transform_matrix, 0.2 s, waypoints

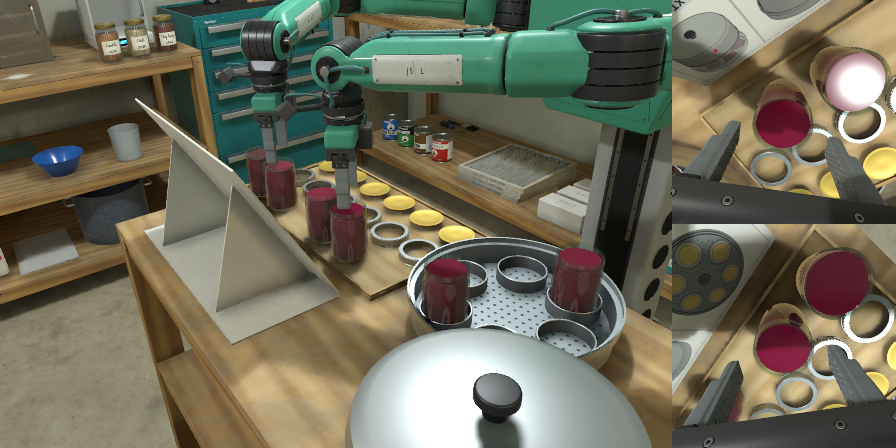R 662 -330 914, 0 1 -100, -68 -74 0, 79. L 662 -84 915, 0 1 -100, -68 -74 -1, 79. Base. Camera 1136 624 1326, -47 -74 -49, -83 56 -5
right matrix: 0.737 -0.675 -0.003 0.662 -0.675 -0.737 0.005 -0.330 -0.006 -0.002 -1.000 0.914; gripper: 0.079
left matrix: 0.736 -0.677 -0.003 0.662 -0.677 -0.736 0.012 -0.084 -0.010 -0.007 -1.000 0.915; gripper: 0.079
base: 0.000 0.000 0.000

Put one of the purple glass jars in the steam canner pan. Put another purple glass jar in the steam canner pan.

right matrix: 0.738 -0.675 -0.001 0.662 -0.675 -0.738 0.000 -0.333 -0.001 0.001 -1.000 0.914
left matrix: 0.735 -0.678 -0.001 0.664 -0.678 -0.735 0.010 -0.085 -0.007 -0.007 -1.000 0.913
